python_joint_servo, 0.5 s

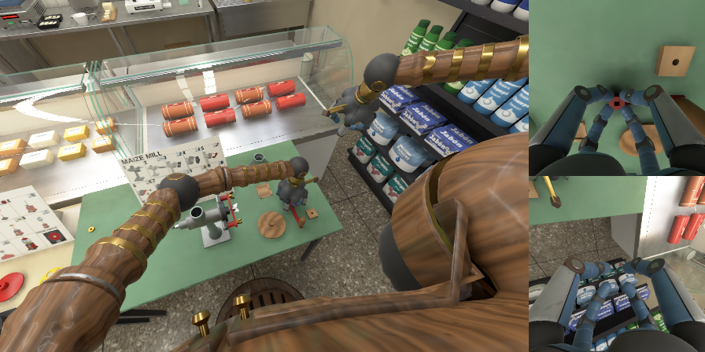R joints 89 110 -102 131 72 -61 100, 564 -519 382, 36 -21 -91, 58 -72 39, 40, tips 0 -30 179, 30 0 179, 0 29 179, -29 0 178. L joints -14 59 -94 71 -119 77 -44, 484 -296 19, 0 0 -100, -70 -72 0, 23, tips 0 21 178, 21 0 178, 0 -22 178, -22 0 178. Torso joints 468. Base. Camera 104 -30 901, 53 -19 -83, -34 -94 0
right.servo_j([1.548, 1.927, -1.784, 2.286, 1.248, -1.062, 1.739])
right.gripper.move(0.040)
right.move_thumb(0.000, -0.030, 0.179)
right.move_index(0.030, 0.000, 0.179)
right.move_middle(0.000, 0.029, 0.179)
right.move_ring(-0.029, 0.000, 0.178)
left.servo_j([-0.251, 1.034, -1.635, 1.238, -2.070, 1.347, -0.776])
left.gripper.move(0.023)
left.move_thumb(0.000, 0.021, 0.178)
left.move_index(0.021, 0.000, 0.178)
left.move_middle(0.000, -0.022, 0.178)
left.move_ring(-0.022, 0.000, 0.178)
torso.move(0.468)
base.move(0.000, 0.000, 0.000)

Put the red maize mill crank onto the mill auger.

right.servo_j([1.547, 1.928, -1.784, 2.288, 1.248, -1.063, 1.741])
right.move_index(0.029, 0.000, 0.179)
right.move_middle(0.000, 0.030, 0.179)
right.move_ring(-0.029, 0.001, 0.178)
left.servo_j([-0.059, 1.044, -1.649, 1.535, -2.138, 1.351, -0.598])
left.gripper.move(0.008)
left.move_thumb(0.000, -0.004, 0.161)
left.move_index(-0.013, -0.001, 0.154)
left.move_middle(0.000, 0.015, 0.153)
left.move_ring(0.015, -0.001, 0.152)
